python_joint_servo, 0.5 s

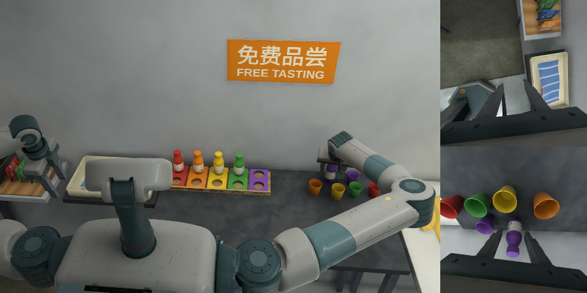R joints 98 65 -110 90 -107 54 -136, 723 -531 57, 49 -9 -87, 18 98 0, 60. L joints 98 79 -78 133 96 -97 -36, 438 399 189, 18 0 -98, 98 -1 18, 59. Torso joints 623. Base. Camera -409 -211 1076, 77 7 -63, 8 -100 -1
right.servo_j([1.709, 1.129, -1.920, 1.573, -1.875, 0.935, -2.380])
right.gripper.move(0.060)
left.servo_j([1.712, 1.376, -1.366, 2.330, 1.681, -1.697, -0.622])
left.gripper.move(0.059)
torso.move(0.623)
base.move(0.000, 0.000, 0.000)

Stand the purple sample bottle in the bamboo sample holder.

right.servo_j([1.709, 1.129, -1.920, 1.571, -1.872, 0.936, -2.382])
right.gripper.move(0.052)
